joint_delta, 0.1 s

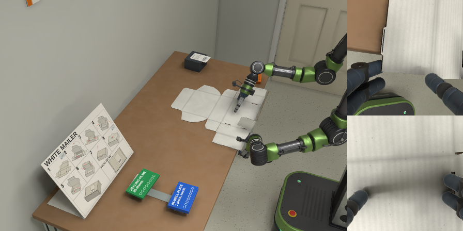R joints -12 12 82 36 -75 92, 591 -58 801, 27 -3 -96, 1 -100 4, 89, tips 0 -54 145, 12 53 147, -12 52 146. L joints 34 -1 83 73 -103 57, 473 256 792, 40 -49 -78, -1 -85 53, 47, tips 0 33 145, 12 -31 147, -12 -31 147. Torso joints 646. Base. Camera 285 1591 2063, 30 -71 -63, -92 -39 0

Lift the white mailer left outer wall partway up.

R496501487489506498502t500499500i500500500m500502500 L468493564519515566499t500500500i500500500m500500500 B500500500
